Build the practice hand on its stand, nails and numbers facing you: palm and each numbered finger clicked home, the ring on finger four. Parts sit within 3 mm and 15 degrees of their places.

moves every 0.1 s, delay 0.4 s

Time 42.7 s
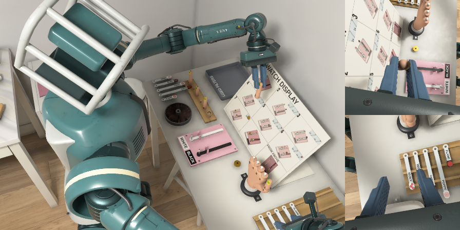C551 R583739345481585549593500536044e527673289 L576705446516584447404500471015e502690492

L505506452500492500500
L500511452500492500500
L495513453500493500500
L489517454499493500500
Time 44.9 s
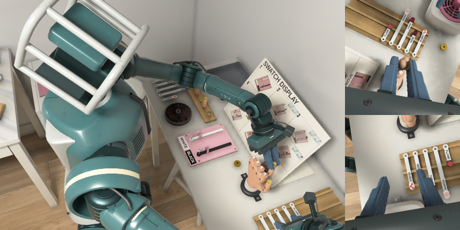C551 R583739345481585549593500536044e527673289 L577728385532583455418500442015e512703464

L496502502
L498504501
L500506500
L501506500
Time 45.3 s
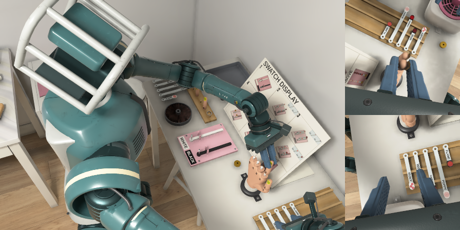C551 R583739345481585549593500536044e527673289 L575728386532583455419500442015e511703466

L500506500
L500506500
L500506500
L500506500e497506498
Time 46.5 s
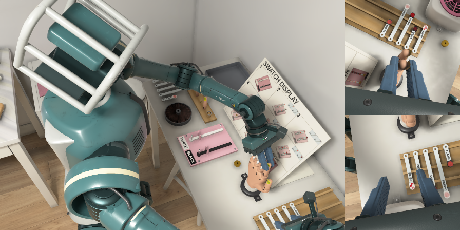C551 R583739345481585549593500536044e527673289 L575732386533582454419501442015e509707466

L500501500501500502500
hold
hold
hold
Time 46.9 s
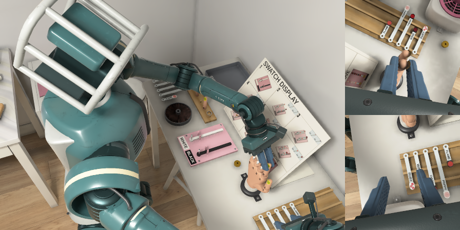C551 R583739345481585549593500536044e527673289 L575732386533582454418501442015e509707466

L499499501501500501500
L499497501
hold
L500496501500500501500
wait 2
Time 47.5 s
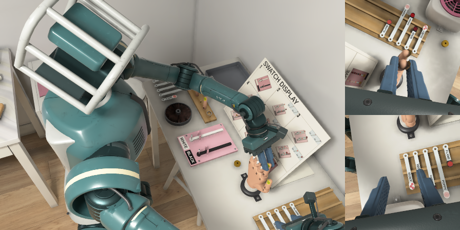C551 R583739345481585549593500536044e527673289 L575732386533583455418501442015e509706466

L500500500
hold
hold
hold
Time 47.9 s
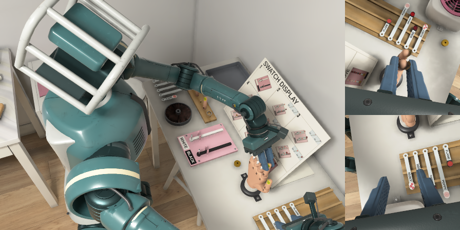C551 R583739345481585549593500536044e527673289 L575732386532583455419500442015e509706466

L500500500500500500512
hold
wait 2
L499499501
L497490504
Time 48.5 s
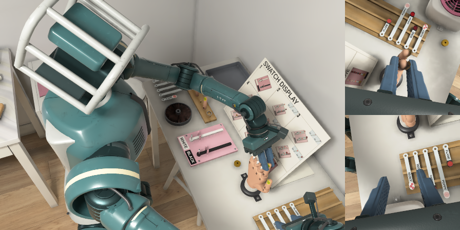C551 R583739345481585549593500536044e527673289 L575732386532583455419500442015e509706466

L493479510500500500507
L489476521500501500500
L484481532500502500500
L482494542500504500500
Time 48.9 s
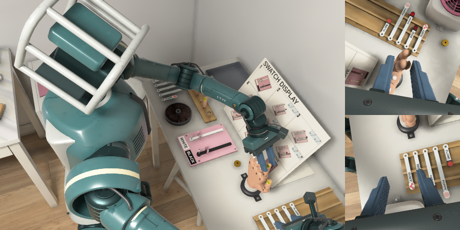C551 R583739345481585549593500536044e527673289 L575732386532583455418500442027e509706466

L480505549499505500500
L480512551500506501500
L480513552500506501500
L480512552500506500500
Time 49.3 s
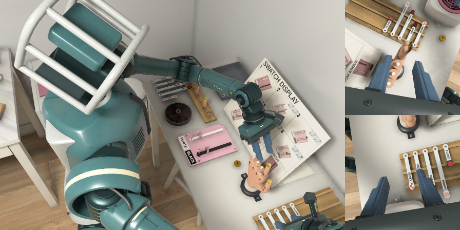C551 R583739345481585549593500536044e527673289 L569723397532583455417501444034e505704478

L479512552500506500500
L480512551500506500500
L480512551500505500500e462496527
L480512552500505501500
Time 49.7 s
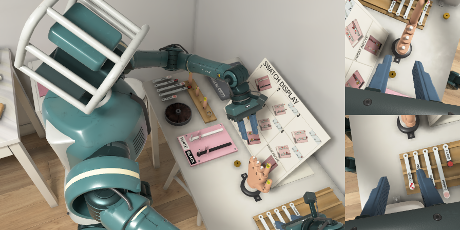C551 R583739345481585549593500536044e527673289 L561727419528583452413500451034e490705495

L480512552500506501500
L480512552500506500500
L480512552500506500500
L480512552500505500500
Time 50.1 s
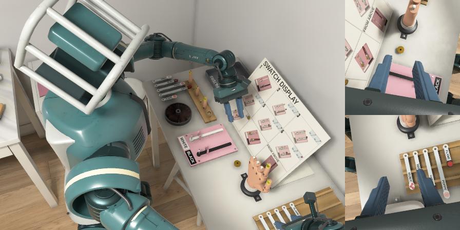C551 R583739345481585549593500536044e527673289 L552732441524583449409500458034e474703508

L480512552501505500500
L480512552501506500500
L479512552500506500500
L479512552500506500500
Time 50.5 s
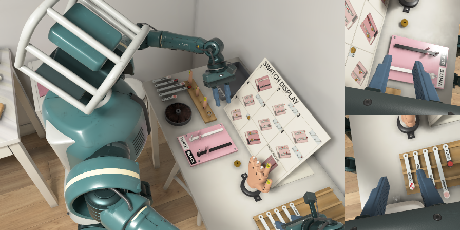C551 R583739345481585549593500536044e527673289 L544737463519583447406500466034e460697515

L479512552501506500500
L480512552501506501500
L480512552500506501500
L479512552500506500500
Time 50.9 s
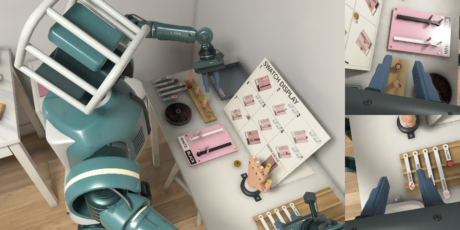C551 R583739345481585549593500536044e527673289 L536742482516582446404500473034e452692518

L479512551501505500500
L481515547501505500500
L484519540501505500500
L489525527500504501500
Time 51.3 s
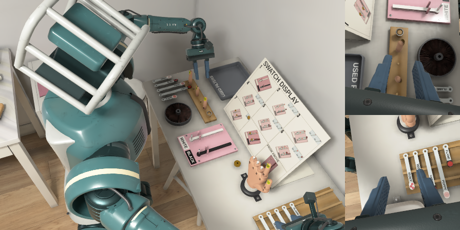C551 R583739345481585549593500536044e527673289 L526747507510582444402500482034e449689519

L493530515
L497529505501501500500
L500524501
L500514499
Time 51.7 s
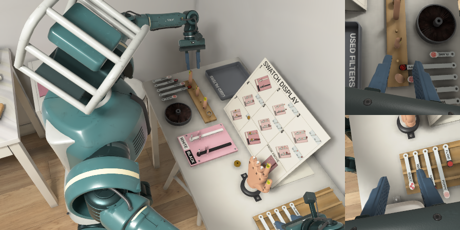C551 R583739345481585549593500536044e527673289 L519754526507582444401501489034e454693518

hold
hold
hold
hold
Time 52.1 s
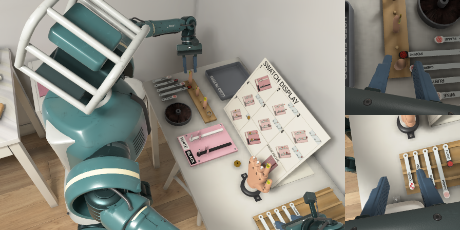C551 R583739345481585549593500536044e527673289 L517764528506582443400501490034e457697516

L501500500500500501492
L502500500500500501466
L502500500500500500500
hold
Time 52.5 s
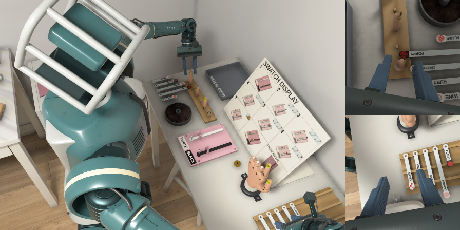C551 R583739345481585549593500536044e527673289 L518766528506582444400501490034e457697516

hold
L500499500
L500492500
L500482500
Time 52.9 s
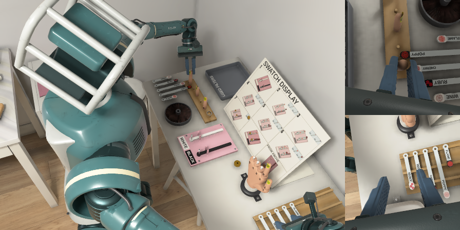C551 R583739345481585549593500536044e527673289 L518765528505582444400500490015e458697515

L501469497
L504461491
L509462480
L514468467
